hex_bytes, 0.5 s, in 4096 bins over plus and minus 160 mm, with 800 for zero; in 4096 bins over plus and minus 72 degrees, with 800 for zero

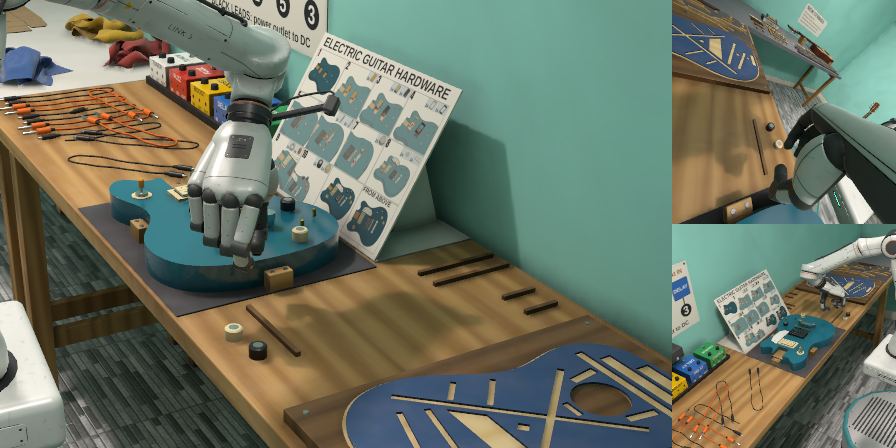R -105 640 1303, 0 100 -3, -17 -3 -99, 18, tips 24 39 155, 24 94 156, 9 62 105, -14 57 94, -31 56 84. Base. Camera 1520, 1 41 91, 100 -2 0

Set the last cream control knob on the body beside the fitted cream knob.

733B36A5C7F580E6F9DF68008008008008008008008008008008008008047F980D800800800
